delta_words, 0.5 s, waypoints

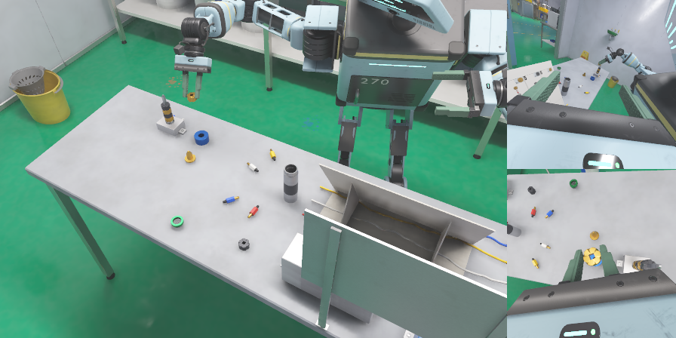R -255 868 1133, -14 78 -61, -98 0 22, 31. L 425 692 863, -98 7 18, 17 -14 98, 110. Camera 1073, -4 74 67, 100 6 0

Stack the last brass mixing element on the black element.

R left 90 down 8 away 99 cw 28 close 10 L right 0
